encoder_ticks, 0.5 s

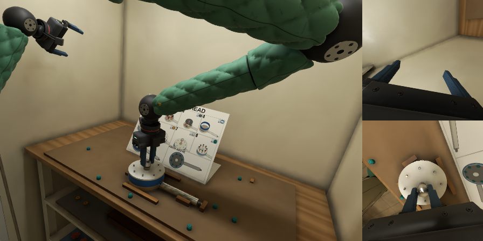R joints 65 83 -110 132 -126 61 19, 406 -426 95, 0 0 -100, 66 -76 0, 27. L joints 13 -5 -29 136 -11 -73 65, 665 -44 473, 93 -31 -22, 0 58 -82, 110. Torso joints 925. Base. Camera -244 -488 486, 95 -6 -32, -2 -99 12
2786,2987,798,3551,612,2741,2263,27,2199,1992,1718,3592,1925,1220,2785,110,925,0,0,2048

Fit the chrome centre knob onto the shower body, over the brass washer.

2719,2991,868,3552,609,2747,2993,19,2199,1992,1718,3593,1925,1219,2785,110,925,0,0,2048
